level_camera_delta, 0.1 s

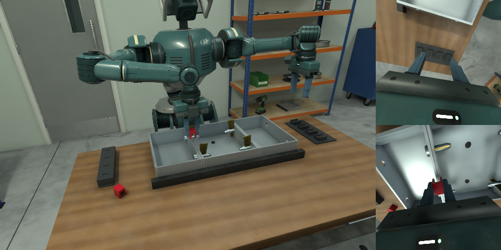R -6 388 727, 0 100 0, 97 0 25, 23. L 418 302 863, -1 100 -1, -25 1 97, 60. Base. Camera 489, -2 44 90, 100 5 0

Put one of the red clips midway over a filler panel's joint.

R499505502500500500487 B500500500
